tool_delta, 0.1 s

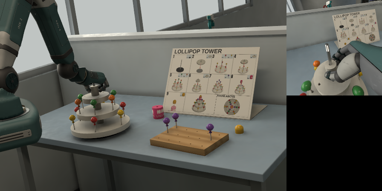R -254 410 1744, -23 69 69, 95 0 32, 28, tips 15 24 125, 22 68 126, 4 67 125. Base. Camera 598, -3 26 97, 99 13 0

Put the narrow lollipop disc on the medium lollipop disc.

R500500500500500500507t500497500i500503500m500504500 B500500500
